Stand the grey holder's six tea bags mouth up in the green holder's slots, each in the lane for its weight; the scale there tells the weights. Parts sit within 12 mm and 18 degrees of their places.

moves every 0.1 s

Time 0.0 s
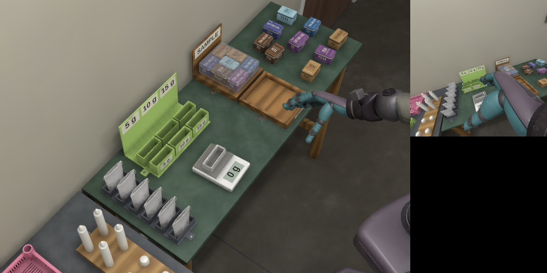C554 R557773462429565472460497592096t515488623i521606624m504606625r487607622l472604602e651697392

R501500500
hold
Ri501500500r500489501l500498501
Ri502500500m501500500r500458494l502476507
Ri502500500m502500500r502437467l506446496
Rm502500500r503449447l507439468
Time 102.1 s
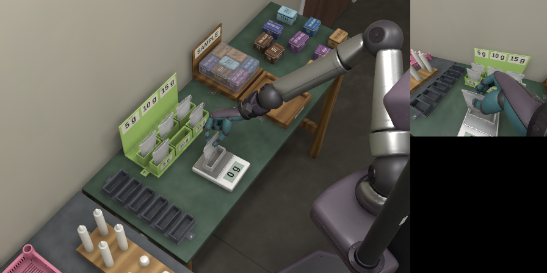C554 R503836493467580450415497552005t515537624i523557625m507556625r490542558l478541552e612741505

R512506517501496501500e504501500
R507510509t499505498e502509504
R504513504e501512506
R502516500e501517509
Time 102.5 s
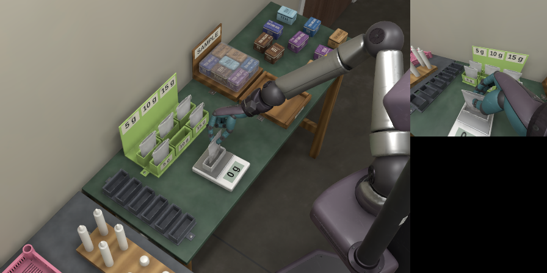C554 R505840497468580449413496549005t515537624i523556625m507556625r490542558l478541552e613743506

R501517500e501519509
R501516499e501518508
R501513499501500500500e500515506
R501508499e500509504
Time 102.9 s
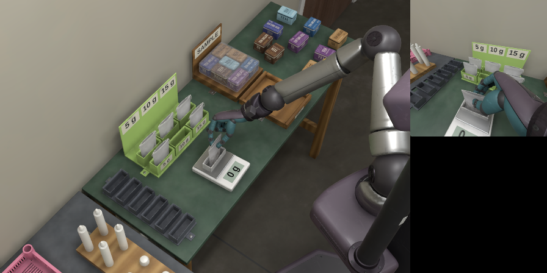C554 R505845497468580450413496549005t515537624i523556625m507556625r490542558l478541552e613749509

Re499504502
hold
hold
hold
Rt499504499i500498499m500497499
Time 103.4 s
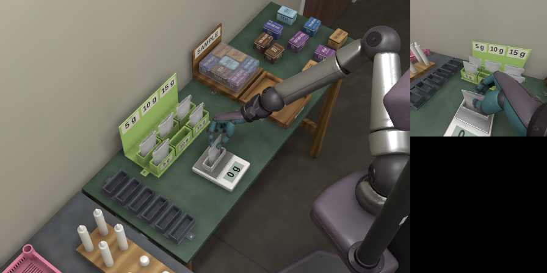C554 R505846497468580450413496549005t515537624i523556625m507556625r490542558l478541552e613750509

Rt500501500i500499500m500499500
Rt500499500i500501500m500501500
Rt500497500i500504500m500503500
Rt500495500i500506500m500505500
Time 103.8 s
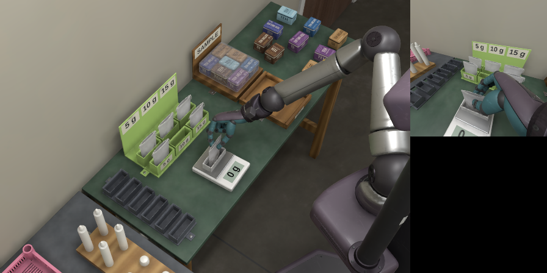C554 R505846497468580450413496549008t515535624i523558625m507557625r490542558l478541552e613750509

Rt500491500i500508500m500510500r500500502l500499503
Rt500494500m500508500l500499504
Ri500504500r500499506l500499503
Rm500501500
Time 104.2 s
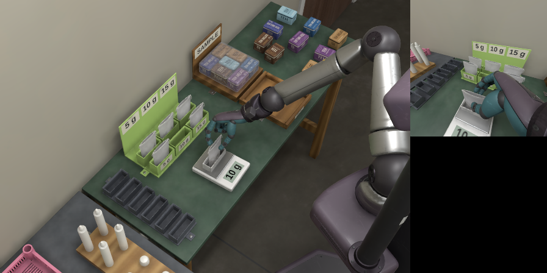C554 R505846497468580450413496549023t515528624i523565625m507567625r490541561l478540556e613750509

Rr500499505l500500502
Rr500500502
Rr500500502
Rl501500502
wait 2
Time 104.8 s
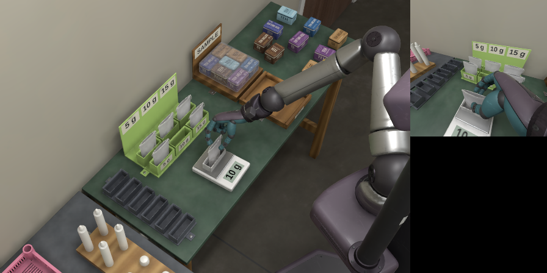C554 R505846497468580450413496549024t515527624i523566625m507567625r490541566l479540559e613750509

R500499499503502497500t501503500i500499500m499498500
R500498499505503494500t501507499i500497500m499496499r500500497l500500498
R500497498508504491500t500502500i500499500m500498500r500499500l500499500
R500497498508504491500t500504499i500498499m500497499r500500498l500500499
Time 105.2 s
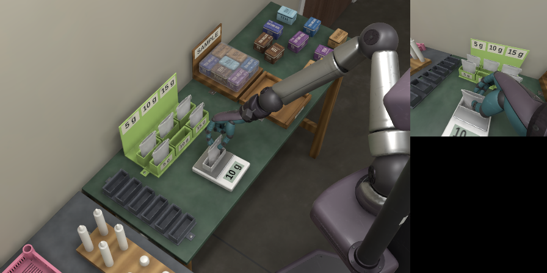C554 R505846497472585456415499552018t515531624i523564625m506564625r490540565l479539558e610745507

R500497498506503494500t500502500i500496500m500496500r500500502l500500502
R501499499
R501500500501501499500t500501501m500496501
Rt500502501i500496500m500496500
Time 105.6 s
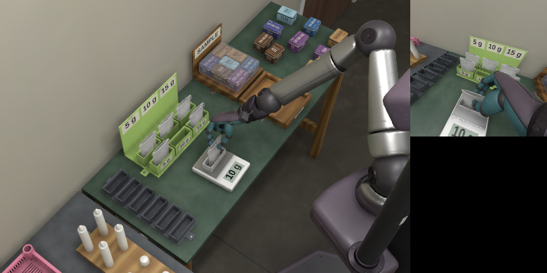C554 R505846497474588460416500554011t515533624i523560625m506559625r490540566l479539560e607741505

Rt500503500i500496500m500495500
Rt499500500i500496500m500499500
Rt500499500i500495500
R501498499t500502500i500499500m500499500
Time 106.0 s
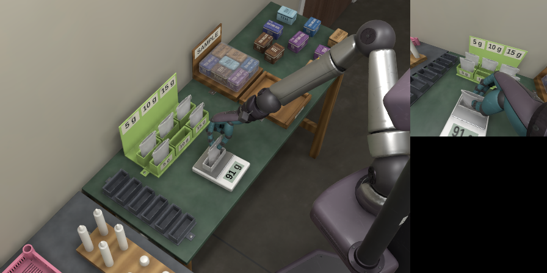C554 R505846497474588460416500554009t515532625i524556626m506558626r490540566l479539560e607741505

R501491499t501507498i500499499m500496498r500500499l500500499
R501482499t501510497i499499499m500495498r500500497l501500497
R498470500m500496498
R494463503i499496499m500496499r500500497l501500497e485460470
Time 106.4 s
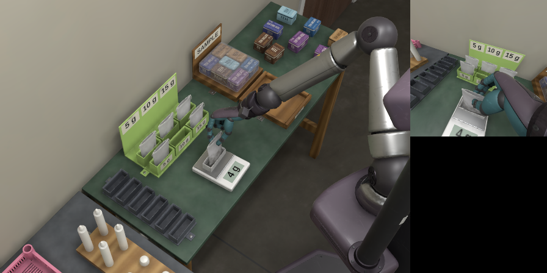C554 R504839497474588460416500554006t516536624i523557625m506557625r490540564l479539557e605735501

R481471512500501500500r500500497l500500498e473470473
R467484522500502500500l500500498e461487482
R456496530500503501500t500506498r500500497l500500498e453503490
R453502533501503501500e452511493
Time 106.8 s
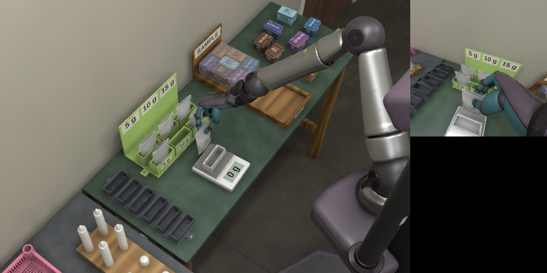C554 R493834504473588460417500556005t516536624i523556625m507556626r491540560l479539554e594728494

R454503532501504501500r499501497l500501498e454516494
R457503530501504501500e458517494
R464502525501505502500e466516496
R474501519501504502500e475513497
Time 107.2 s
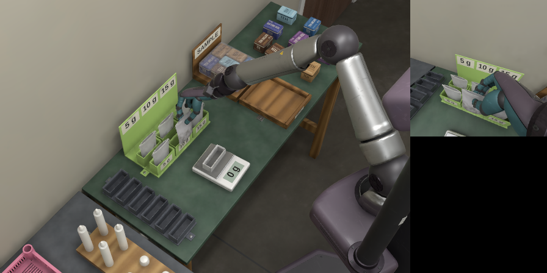C554 R479836514470588462420499559005t516536624i523556625m507556626r490541558l478541553e579733492

R485500511501503501500t499506499r500501499l500501499e486508498
Re494505500
hold
hold
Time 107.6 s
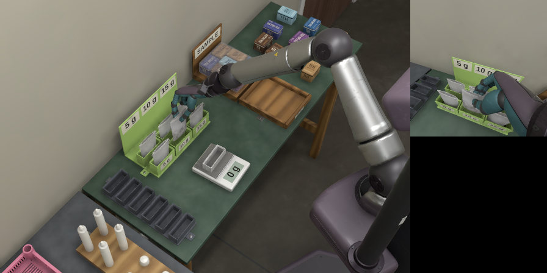C554 R476836516469588463421498561004t515536624i523556625m507556626r490542557l478541552e576735491

hold
R502502498503499502500
R502505498505497503500
R502511498
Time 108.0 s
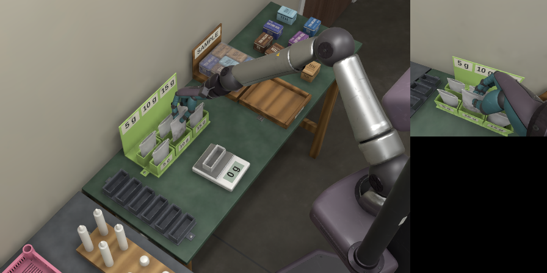C554 R476837516468588465420494559004t515536624i523556625m507556626r490542557l478541552e578736493

R502517499503498501500
R501525499
R501531500
R501530500
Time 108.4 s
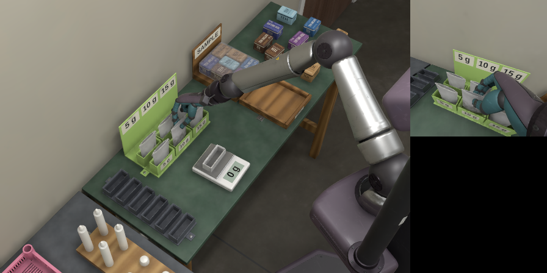C554 R476846516469589467419493558004t515536624i523556625m507556626r490542557l478541552e579743498

R502526500
R502516499
hold
hold
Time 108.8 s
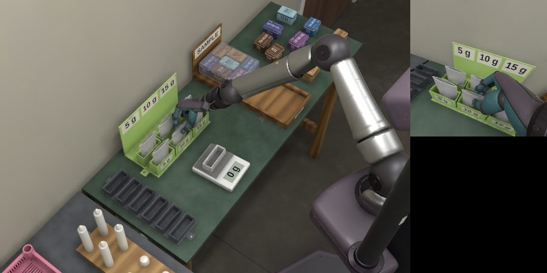C554 R476852516469589467419493558004t515537624i523556625m507556626r490542557l478541552e580750502

hold
hold
R501500500t500503499i500498499m500498499
Rt500499500i500499500m500499500
Rt500498500i500502500m500502500
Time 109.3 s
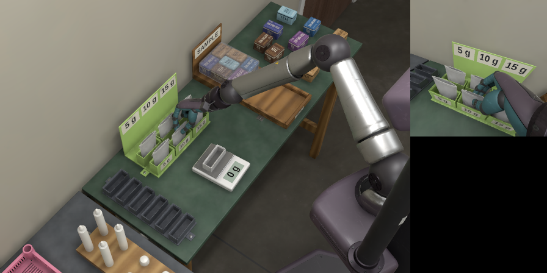C554 R476852516469589467419493558006t515535624i523556625m507556626r490542557l478541552e580750502

R501498499t500496500i500505500m500505500
R501491499t500493500i500509500m500510500r500500502l500500502
R502481499t500494500i500507500m500508500r500498503l500499504
R505468499t500497500m500504500r500499506
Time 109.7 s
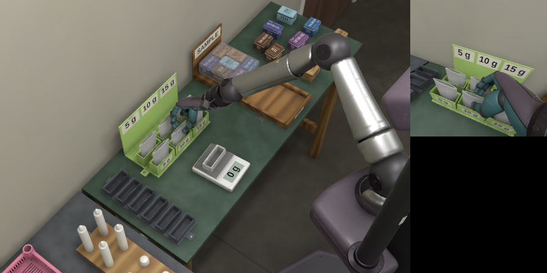C554 R476848516469589467419493558021t515529624i523564625m507565626r490541560l478541555e579748501

R509459497l501498504
R520455494r500500504e517461484
R531456491l501499503e529461487
R542462489r500500502e540464491
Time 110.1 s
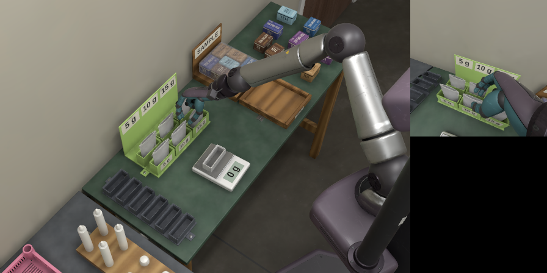C554 R483834514468589467419493558021t515529624i523565625m507565626r490540565l479539559e585735495

R547467486e544467491
R549472485e545471490
R547476486e542474488
R539480488e534479488
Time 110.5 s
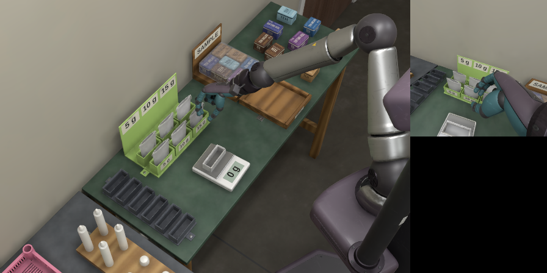C554 R498824510468589467419493558021t515529624i523565625m507565626r490540566l479539559e600724492

R529485491e524484489
R517491494e513491493
Re505495496
hold
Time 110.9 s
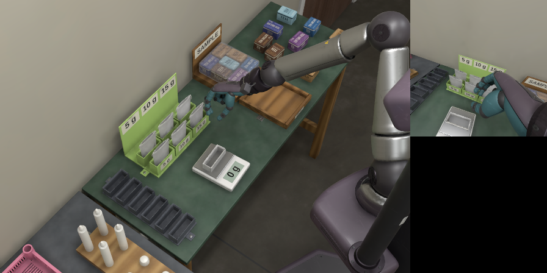C554 R504822508468589467419493558021t515529624i523565625m507565626r490540566l479539559e607720490

hold
hold
hold
hold
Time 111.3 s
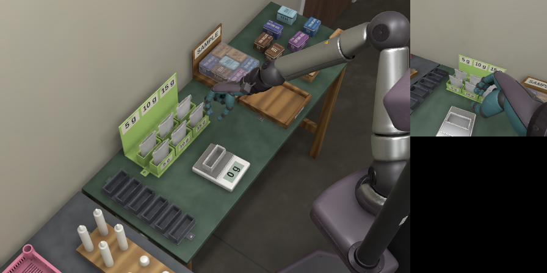C554 R504822508469589467419493558021t515529624i523565625m507565626r490540566l479539559e607720489

hold
hold
hold
hold
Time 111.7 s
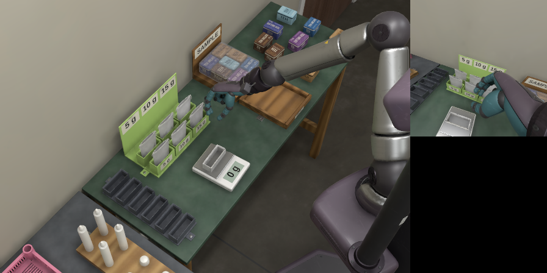C554 R504822508469589467419493558021t515529624i523565625m507565626r490540566l479539559e606720489

done
